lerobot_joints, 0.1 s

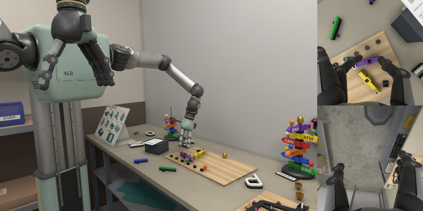R joints -37 142 61 119 -77 38 74, 444 -195 486, 0 0 -100, 0 100 0, 126, tips 0 -75 145, 23 74 147, 0 74 147, -23 74 147. L joints 55 91 -93 95 -67 11 44, 232 539 107, -27 -22 -94, -66 75 1, 36, tips 0 28 145, 23 -102 130, 0 -26 147, -23 -103 129. Torso joints 938. Base. Camera 880 -448 485, -63 77 -13, 78 63 -4
{"right_j1.pos": -37.4, "right_j2.pos": 141.8, "right_j3.pos": 60.7, "right_j4.pos": 118.6, "right_j5.pos": -76.6, "right_j6.pos": 37.6, "right_j7.pos": 74.2, "right_grip.pos": 100, "right_thumb_x.pos": 0.0, "right_thumb_y.pos": -75.3, "right_thumb_z.pos": 145.1, "right_index_x.pos": 23.0, "right_index_y.pos": 73.6, "right_index_z.pos": 146.7, "right_middle_x.pos": 0.0, "right_middle_y.pos": 73.6, "right_middle_z.pos": 146.7, "right_ring_x.pos": -23.0, "right_ring_y.pos": 73.6, "right_ring_z.pos": 146.7, "left_j1.pos": 54.9, "left_j2.pos": 90.9, "left_j3.pos": -93.1, "left_j4.pos": 95.5, "left_j5.pos": -66.7, "left_j6.pos": 11.0, "left_j7.pos": 43.5, "left_grip.pos": 29, "left_thumb_x.pos": 0.0, "left_thumb_y.pos": 27.7, "left_thumb_z.pos": 144.8, "left_index_x.pos": 23.0, "left_index_y.pos": -101.8, "left_index_z.pos": 130.0, "left_middle_x.pos": 0.0, "left_middle_y.pos": -26.4, "left_middle_z.pos": 146.9, "left_ring_x.pos": -23.0, "left_ring_y.pos": -102.7, "left_ring_z.pos": 129.0, "t1.pos": 937.6, "forward.pos": 0.0, "left.pos": 0.0, "turn_left.pos": 0.0}

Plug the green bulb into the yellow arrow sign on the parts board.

{"right_j1.pos": -37.4, "right_j2.pos": 141.8, "right_j3.pos": 60.7, "right_j4.pos": 118.6, "right_j5.pos": -76.6, "right_j6.pos": 37.7, "right_j7.pos": 74.3, "right_grip.pos": 100, "right_thumb_x.pos": 0.0, "right_thumb_y.pos": -75.3, "right_thumb_z.pos": 145.1, "right_index_x.pos": 23.0, "right_index_y.pos": 73.6, "right_index_z.pos": 146.8, "right_middle_x.pos": 0.0, "right_middle_y.pos": 73.6, "right_middle_z.pos": 146.8, "right_ring_x.pos": -23.0, "right_ring_y.pos": 73.6, "right_ring_z.pos": 146.8, "left_j1.pos": 54.0, "left_j2.pos": 85.2, "left_j3.pos": -92.5, "left_j4.pos": 93.0, "left_j5.pos": -63.5, "left_j6.pos": 11.3, "left_j7.pos": 54.1, "left_grip.pos": 29, "left_thumb_x.pos": 0.0, "left_thumb_y.pos": 28.5, "left_thumb_z.pos": 144.8, "left_index_x.pos": 23.0, "left_index_y.pos": -103.2, "left_index_z.pos": 129.4, "left_middle_x.pos": 0.0, "left_middle_y.pos": -26.6, "left_middle_z.pos": 146.9, "left_ring_x.pos": -23.0, "left_ring_y.pos": -103.2, "left_ring_z.pos": 129.3, "t1.pos": 937.6, "forward.pos": 0.0, "left.pos": 0.0, "turn_left.pos": 0.0}
